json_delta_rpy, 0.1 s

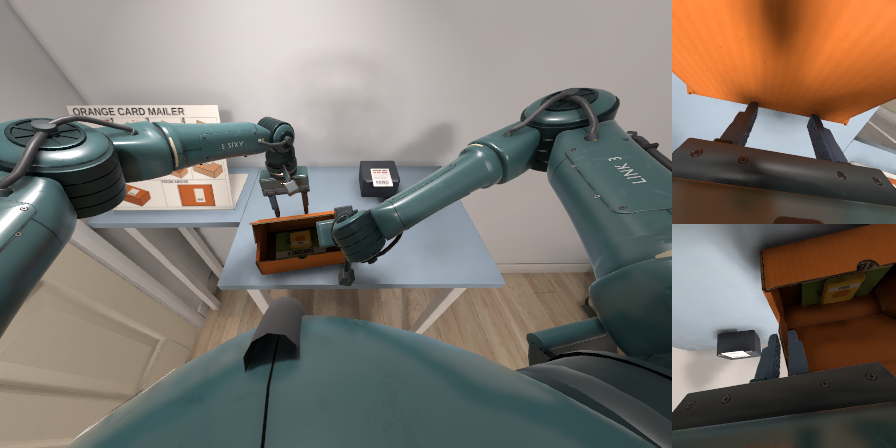R 442 -93 115, 71 -3 -70, 1 100 -4, 12. L 551 17 83, -4 -1 -100, 4 100 -1, 66. Base. Head -11 49. Camera 105 -16 515, 65 -13 -75, -20 -98 0

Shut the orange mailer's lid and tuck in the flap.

{"right": {"position": {"x": -0.9, "y": 0.2, "z": 1.0}, "rotation": {"roll": 0.2, "pitch": 0.0, "yaw": -0.6}, "grip": 0.12}}
